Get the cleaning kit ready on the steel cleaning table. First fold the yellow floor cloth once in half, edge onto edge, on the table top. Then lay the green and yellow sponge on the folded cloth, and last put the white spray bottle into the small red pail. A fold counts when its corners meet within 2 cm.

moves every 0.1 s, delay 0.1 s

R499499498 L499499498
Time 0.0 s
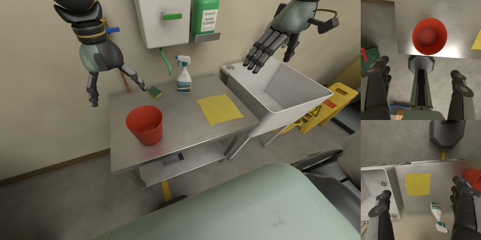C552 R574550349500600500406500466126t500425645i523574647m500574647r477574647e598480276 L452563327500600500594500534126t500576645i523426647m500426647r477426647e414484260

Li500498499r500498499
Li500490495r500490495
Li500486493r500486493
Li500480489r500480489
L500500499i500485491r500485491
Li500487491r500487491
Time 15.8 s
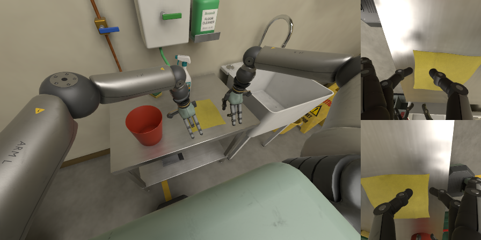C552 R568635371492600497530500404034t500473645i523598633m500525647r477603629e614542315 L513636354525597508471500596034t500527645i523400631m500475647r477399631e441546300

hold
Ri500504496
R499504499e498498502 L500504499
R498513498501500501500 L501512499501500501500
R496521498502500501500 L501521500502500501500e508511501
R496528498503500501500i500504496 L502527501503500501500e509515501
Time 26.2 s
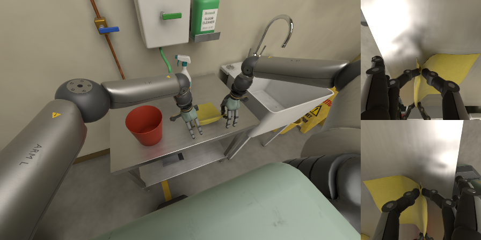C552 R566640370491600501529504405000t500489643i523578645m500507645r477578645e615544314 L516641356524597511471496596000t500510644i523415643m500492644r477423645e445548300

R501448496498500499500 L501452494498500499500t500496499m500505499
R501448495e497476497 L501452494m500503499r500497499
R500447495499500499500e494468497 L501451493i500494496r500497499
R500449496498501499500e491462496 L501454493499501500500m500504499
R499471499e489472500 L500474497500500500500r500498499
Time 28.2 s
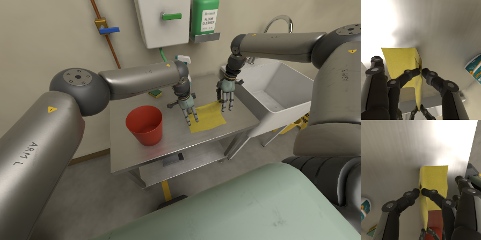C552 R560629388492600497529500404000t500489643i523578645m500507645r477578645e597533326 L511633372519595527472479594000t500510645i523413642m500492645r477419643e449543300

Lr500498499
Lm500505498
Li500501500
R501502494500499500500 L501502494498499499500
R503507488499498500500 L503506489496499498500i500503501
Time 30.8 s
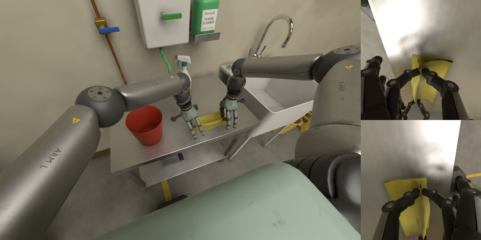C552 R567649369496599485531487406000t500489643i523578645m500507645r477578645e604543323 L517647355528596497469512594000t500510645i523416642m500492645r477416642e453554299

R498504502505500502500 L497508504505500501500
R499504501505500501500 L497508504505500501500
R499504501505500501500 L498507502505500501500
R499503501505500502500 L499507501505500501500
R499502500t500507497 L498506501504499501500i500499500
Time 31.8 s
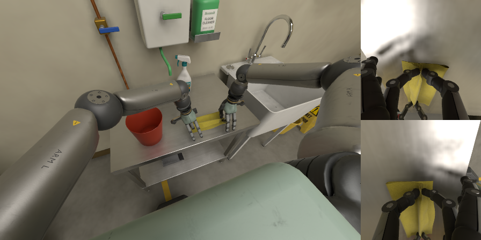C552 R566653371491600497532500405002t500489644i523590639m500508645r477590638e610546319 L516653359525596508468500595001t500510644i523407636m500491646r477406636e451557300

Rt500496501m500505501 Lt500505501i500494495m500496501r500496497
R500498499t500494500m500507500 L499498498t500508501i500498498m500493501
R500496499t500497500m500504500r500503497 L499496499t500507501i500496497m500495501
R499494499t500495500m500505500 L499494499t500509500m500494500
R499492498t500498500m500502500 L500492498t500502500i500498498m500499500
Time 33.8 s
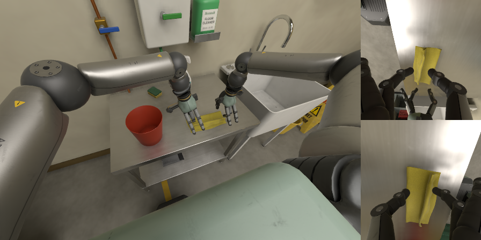C552 R561639376497599511550511414051t500465645i523602629m500534647r477601631e610541318 L513622352525597509468499595029t500524645i523397629m500477647r477398630e439538299

R486493508511486496500t500487500m500512500 L476463480
R484492509511486496500t500489500m500509500 L468469480
R484492509511485496500m500506500e497504503 L462475478
R483492509511485496500e500506501 L458479478
R483494509511486496500e497503503 L455482478
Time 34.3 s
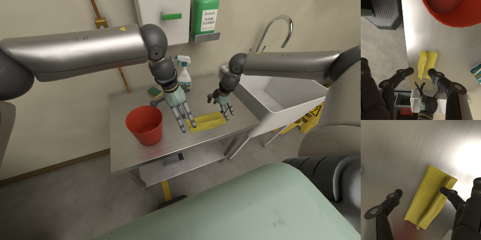C552 R553635382499595530573521435082t500450645i523602629m500549647r477601631e609540319 L499603342525596509468499595029t500524645i523397629m500477647r477398630e420526293

R481495509511486496500 L455486478e461484477
R480496509511485496500 L454491479e462485474
R478497508511485496500 L452495480e462494474
R476499509511486496500 L450499481
R473500510511486496500 L450501482
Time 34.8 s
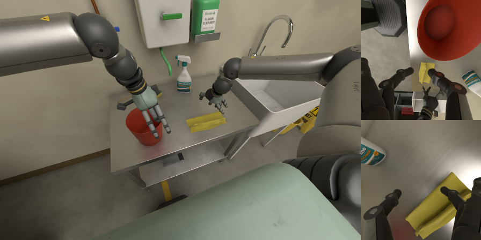C552 R543633388495588548589525462084t500448645i523602629m500550647r477601631e607541321 L474597331525596509468499595029t500524645i523397629m500477647r477398630e397520280

R472501509511485497500 L450502483
R470501509511485497500 L450502483
R470502509511485496500 L450502482
R469503509511485496500 L450503482e473504466
R468503509511485497500 L449503482e477498463
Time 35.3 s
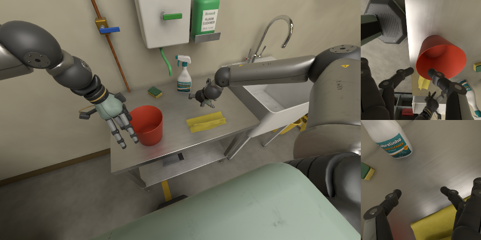C552 R527634394486577562597523493084t500448645i523602629m500550647r477601631e601543326 L447598322525596509468500595029t500524645i523397629m500477647r477398630e377524263

R469503509511486497500e488514508 L451502483e481495463
R469503510512485496500 L453502483e483500466
R469504510511485496500 L464501487
R468503511511486497500 L477501492
R465504513510487497500 L490500496
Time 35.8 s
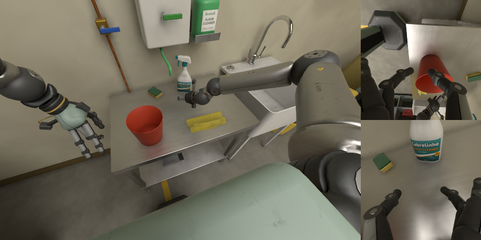C552 R510636401473565571596513524084t500448645i523602629m500550647r477601631e594548331 L422600314525596508469500595029t500524645i523397629m500477647r477398630e366524244

R464504514509487497500
R460505516509488497500
R458505517508489498500
R455505518508490498500
R454505520507490498500
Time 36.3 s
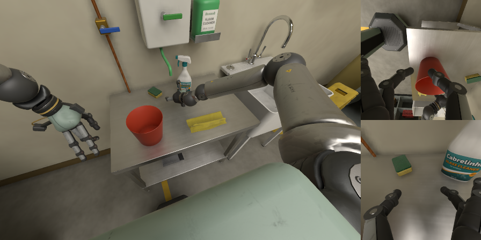C552 R488638409460555574588501547084t500448645i523602629m500550647r477601631e578553336 L419600313525597508469500595029t500524645i523397629m500477647r477398630e366525242

R452505520507490498500
R455504520507491498500
R466504514505493498500
R480502509503496499500
R492500504
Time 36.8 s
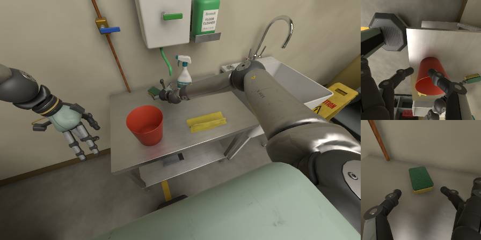C552 R465641420450548572579491561084t500448645i523602629m500550647r477601631e556560339 L420600313525597508469500595029t500524645i523397629m500477647r477398630e366525242

hold
R501499499500500500500
R501499499
hold
hold
R503499500
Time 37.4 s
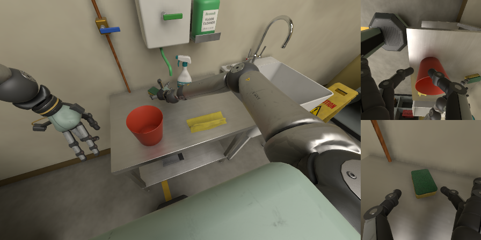C552 R462642421449547572578490562084t500448645i523602629m500550647r477601631e553561339 L419600313525596508468500595029t500524645i523397629m500477647r477398630e366525242

L502499500
hold
R501499499
hold
hold
R496501507
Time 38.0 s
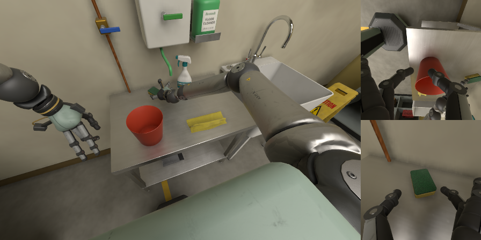C552 R463642421449547572578490562084t500448645i523602629m500550647r477601631e554561339 L420600313525597508469500595029t500524645i523397629m500477647r477398630e366525242

R491503515500499500500
R487505521
R485505523500499500500t500503500m500499500r500502498
R488508518500498500500m500498500
R492510513t500507500i500497503m500493500r500500499
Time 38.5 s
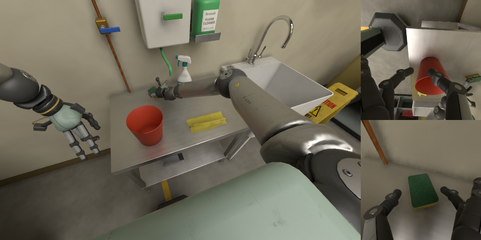C552 R457644430448547571577490563084t500448645i523602629m500550647r477601631e544566338 L420600313525597508468500595029t500524645i523397629m500477647r477398630e366525242

R496513508t500502500i500501500m500498500r500502498
R498514503t500501500i500499500m500497500
R499512501t500504500i500498502m500492500r500501499
R499508500t500499500i500502498m500501500r500504496
R501503499
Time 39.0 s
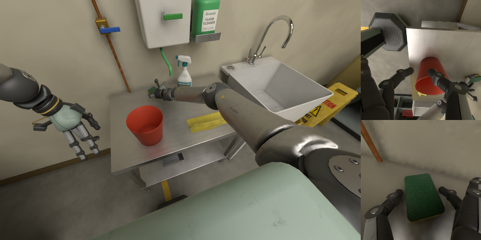C552 R454652435447547570576490564074t500452645i523599632m500545647r477599633e534576333 L420600313525597508468500595029t500524645i523397629m500477647r477398630e366525242

Rr500504496
hold
Rt500501500i500502498m500498500r500505496
Rt500505500m500494500
Rt500508500m500491500
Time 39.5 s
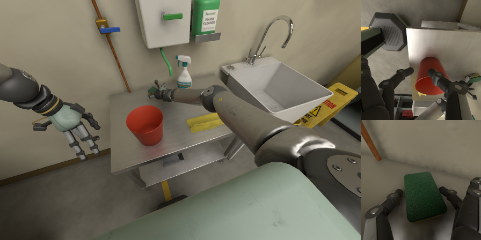C552 R454653435447547571576490564077t500452645i523601631m500547647r477598633e533578333 L420600313525596508468500595029t500524645i523397629m500477647r477398630e366525242

Rt500511500m500489500
Rm500490500
Rt500509500m500495500
Rt500505500m500495500
Rt500505499m500495499
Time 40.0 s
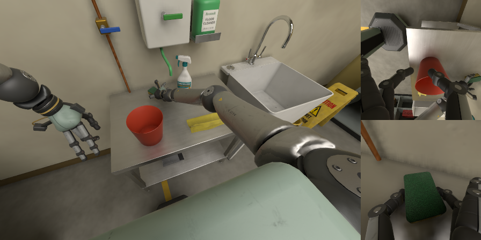C552 R454653435447547571576490564058t500461646i523600632m500537647r477602630e533578333 L420600313525596508468500595029t500524645i523397629m500477647r477398630e366525242

Rt500502499m500497499
Rt500505499i500501499m500492499r500499501
Rt500506499i500497502m500490499r500496504
Ri500495504r500493505
Rt500507499i500495504m500491498r500493506
Rt500507499i500497502m500492498r500494505
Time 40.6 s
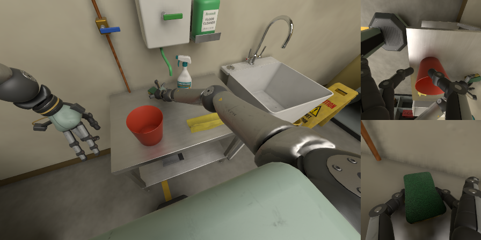C552 R454653435447547571576490564051t500464645i523594637m500533647r477596635e533578333 L420600313525596508469500595029t500524645i523397629m500477647r477398630e366525242

Rm500492498r500493505
Rt500507499r500496503
R502497498m500492499r500499501
R502491497i500503498
R504485496i500503498
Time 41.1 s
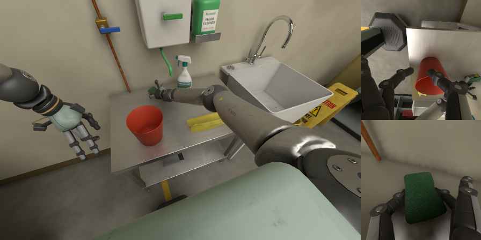C552 R455652435447547571576490564046t500467645i523588641m500530646r477590640e534577333 L420600313525596508469500595029t500524645i523397629m500477647r477398630e366525242

R509480490499502500500
R517477483498505499500t500504499i500503498m500495499r500501499
R526482473496509498500i500504497m500496500r500503498
R534490464495512497500t500503500i500505496m500497500r500504497
R537493460494514497500t500502500i500506496m500498500
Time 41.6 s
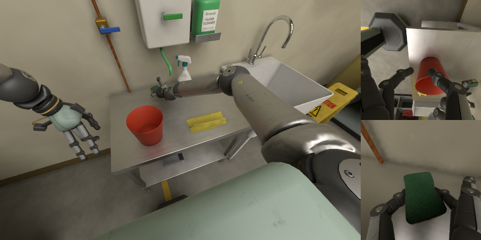C552 R463643425456551574582491556046t500467645i523591639m500531646r477593637e547563339 L420600313525596508469500595029t500524645i523397629m500477647r477398630e366525242

R537493461493515497500i500506495r500504497
R536494464493516497500t500504499i500506495m500495499
R535495467493516497500t500506499i500502498m500491498r500502498
R532495474492516498500t500507499i500495503m500490498r500499501
R530495481491516499500i500493505r500497502
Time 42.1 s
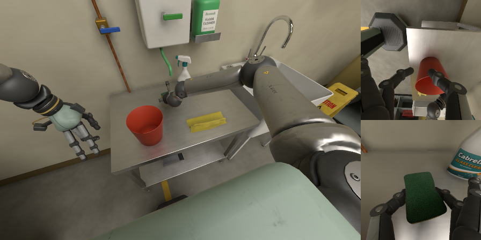C552 R482640406479562576594492532048t500466645i523596634m500532646r477596635e563556339 L420600313525596508469500595029t500524645i523397629m500477647r477398630e366525243

R527495488491517500500i500493504r500495504
R526495494491518501500t500505499i500493504m500494499r500497502
R525496496491518501500t500503499i500497502m500495499
R524496497491518501500t500503500i500501500m500496500r500502498
R523496497491518501500t500502500i500505497m500497500r500506496
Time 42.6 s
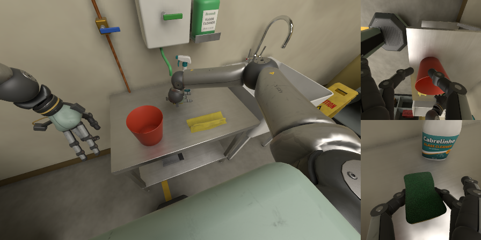C552 R497638401500573568600497503046t500467645i523588640m500531646r477590639e565557339 L420600313525597508469500595029t500524645i523397629m500477647r477398630e366525243

R524496498490517502500i500506496m500497500r500508494e491494500
R523495497491517502500i500506496m500497500r500508494e490486501
R523494497492518501500i500505496r500506495e487483502
R523495495492518501500i500504497m500496499r500505496e487482502
R523496495493517501500i500502499m500494499r500503498e490481500
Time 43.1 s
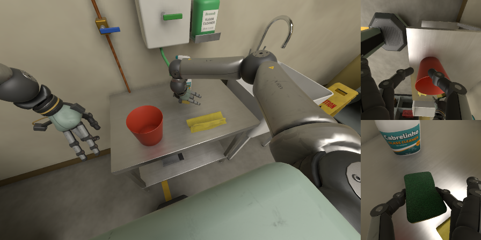C552 R509636400517584552596498471049t500466645i523595635m500533647r477597634e562552339 L420600313525597508469500595029t500524645i523397629m500477647r477398630e366525243

R521496493494517501500t500504499i500500501r500502498e490485500
R521497491495517501500t500507499i500496503m500490498r500499501e492490500
R521497490496518500500i500497502m500489498r500496503e490491500
R520497490497518500500i500498502r500494505e490492500
R518498488497518500500t500505499m500493499r500495503e490489499
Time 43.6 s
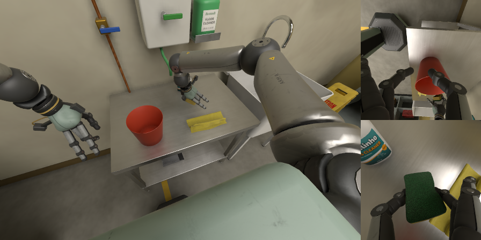C552 R521635395530589536581496442046t500467645i523591639m500531647r477596635e559544339 L420600313525597508468500595029t500524645i523397629m500477647r477398630e366525242

R519498486498519500500t500504499i500503497m500495499e490488499
R518498484499519499500t500503499i500503497m500496499r500501499e491487498
R518499483500519498500i500502498m500497499r500506496e489489498
R517500483501519498500i500501499r500508494e489489498
R517500483501518498500t500503500i500501499m500496500r500507494e490490498
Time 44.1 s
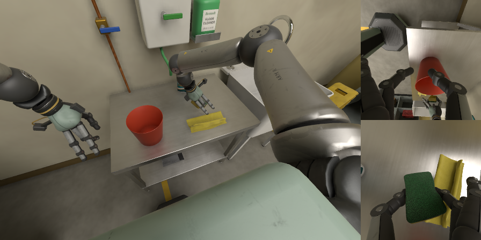C552 R531634387541589521556494417048t500467645i523594636m500532647r477593637e555536338 L420600313525597508469500595029t500524645i523397629m500477647r477398630e366525242

R517500482501519498500t500504499i500502499m500494499e490491498
R517500482501519498500t500506499i500500501m500490498r500499500e490492498
R517499482501519498500t500507499i500495504m500489498r500494505e492490497
R516499483501518499500t500507499i500495504e496493498
R513500486500514499500t500506499i500498502m500493499r500493505
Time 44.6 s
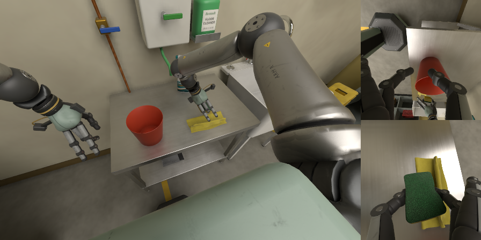C552 R539635378549587507523494403045t500467645i523593637m500530646r477595636e552530337 L420600313525597508469500595029t500524645i523397629m500477647r477398630e366525243

R509500491500509499500t500504499m500495499r500499500
R505500496t500503500i500503497m500496500r500503497
Ri500505496m500497500r500502498
Rt500502500i500506495r500502498
Ri500507495m500496499r500503498
Ri500507495m500496499r500504497
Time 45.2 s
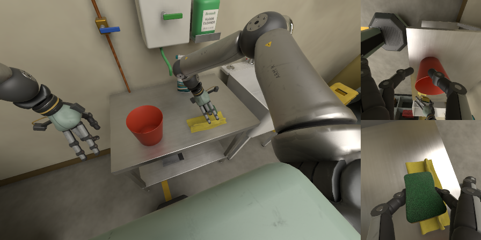C552 R542635375550586501512494401047t500467645i523593637m500532647r477592637e553530337 L420600313525597508468500595029t500524645i523397629m500477647r477398630e366525242

Rm500496499r500504497
R501502499i500505496m500496499r500503498
R501507499499501500500r500503498
R500512499498502500500t500504499i500501499m500494499r500501499
R500515499497502500500t500506499i500499501m500490499r500498502
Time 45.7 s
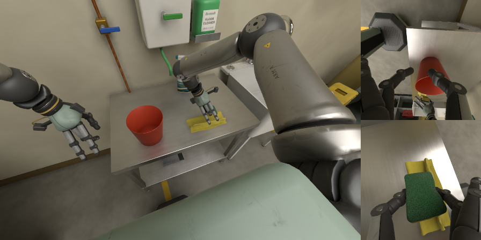C552 R542636375550586500512494401049t500466645i523600632m500534647r477598633e552531337 L420600313525597508469500595029t500524645i523397629m500477647r477398630e366525243

R501515500t500507498i500496503m500488498r500494505
R501513500499501500500i500495504m500489498r500494505
R499511499499501500500t500505499m500493499
R496510498t500503499i500496503m500495499r500499501
R494509497t500502500i500498501m500496500r500501499
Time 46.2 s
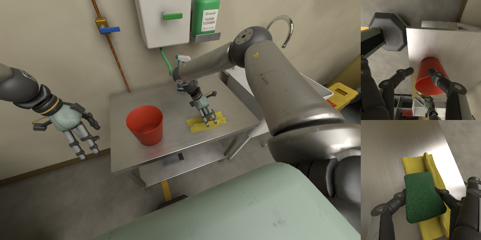C552 R542644375551586496509490401044t500468645i523596635m500530647r477593637e549538338 L420600313525597508469500595029t500524645i523397629m500477647r477398630e366525242

R493508497i500500499m500497500r500503497
R494509498i500501499r500504496
R495510498t500503500i500503498r500507495
R497508497t500501500i500503498m500498499
Rt500495500i500504497m500504500
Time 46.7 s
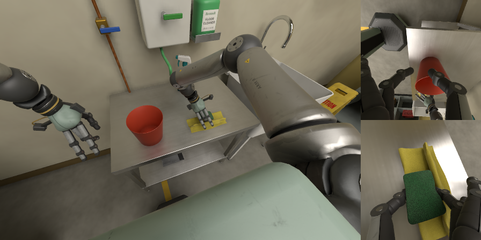C552 R539650374551586496509490401048t500466645i523595635m500532647r477593637e545542339 L420600313525596508468500595029t500524645i523397629m500477647r477398630e366525242

Rt500488500i500506495m500511500r500507494
Rt500487499i500506495m500512499r500507494
Rt500488499m500511499r500504497
Rt500493499m500506499r500504497
Rt500497500
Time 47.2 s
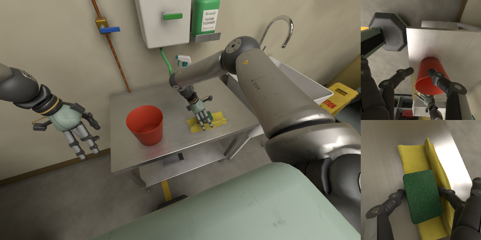C552 R538651374551586496509490401073t500454645i523602630m500545647r477601631e545542339 L420600313525597508469500595029t500524645i523397629m500477647r477398630e366525242

hold
hold
hold
R501494499t500499500
R501487499m500501500
R501477499t500498500
